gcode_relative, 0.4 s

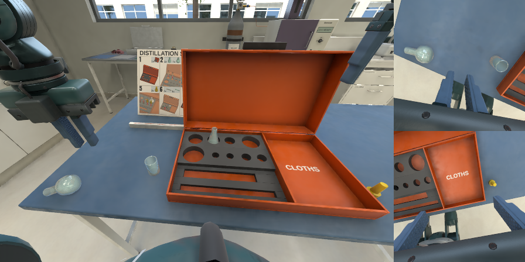R 379 -296 282, 0 0 -100, 0 -100 0, 110. L 310 267 155, 2 -1 -100, 25 -97 1, 20. Base. Head 5 38. Camera 115 8 349, 79 7 -61, 9 -100 0

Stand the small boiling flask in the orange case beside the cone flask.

T2 G91 G1 X-12.6 Y25.1 Z-1.0 A-1.6 B3.6 C13.5 S28.5
